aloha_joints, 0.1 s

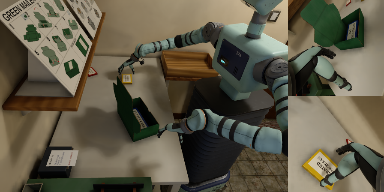R joints 10 57 -11 89 59 -61 42, 475 -482 62, -1 0 -100, 98 -21 -1, 81, tips 13 -10 103, 18 89 104, 4 89 105. L joints 62 70 -79 119 59 -46 56, 439 177 132, 0 0 -100, -80 60 0, 81, tips 12 10 103, 17 -89 104, 3 -90 105. Torso joints 301. Base. Camera 776 648 824, -29 -72 -64, -95 31 8
[1.081, 1.218, -1.387, 2.079, 1.025, -0.809, 0.985, 1.00, 0.012, 0.010, 0.103, 0.017, -0.089, 0.104, 0.003, -0.090, 0.105, 0.180, 1.002, -0.193, 1.550, 1.026, -1.064, 0.733, 1.00, 0.013, -0.010, 0.103, 0.018, 0.089, 0.104, 0.004, 0.089, 0.105, 0.301, 0.000, 0.000, 0.000]

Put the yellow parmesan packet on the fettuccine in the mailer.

[1.081, 1.218, -1.387, 2.079, 1.025, -0.809, 0.985, 1.00, 0.012, 0.009, 0.103, 0.017, -0.089, 0.104, 0.003, -0.090, 0.105, 0.177, 0.993, -0.195, 1.540, 1.016, -1.049, 0.728, 1.00, 0.013, -0.010, 0.103, 0.018, 0.090, 0.104, 0.004, 0.089, 0.105, 0.301, 0.000, 0.000, 0.000]
